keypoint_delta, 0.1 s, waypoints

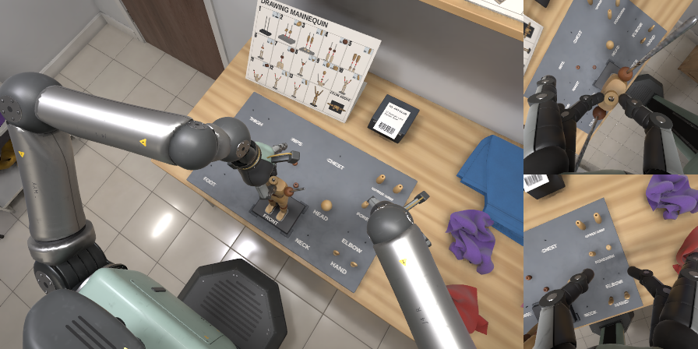R 258 839 162, 27 93 24, 63 1 -78, 50, tips 0 -35 145, 23 103 129, 0 33 147, -23 102 130. L -36 716 233, 27 96 0, -7 2 -100, 20, tips 0 20 145, 23 -84 143, 0 -17 146, -23 -80 144. Base. Camera 1049, -8 94 32, 100 9 0

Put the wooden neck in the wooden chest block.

R471527522504503489489503489t500502499i500500500m500498500r500501499 L496484501500501490501500510t500504500i500495496m500494500r500495497
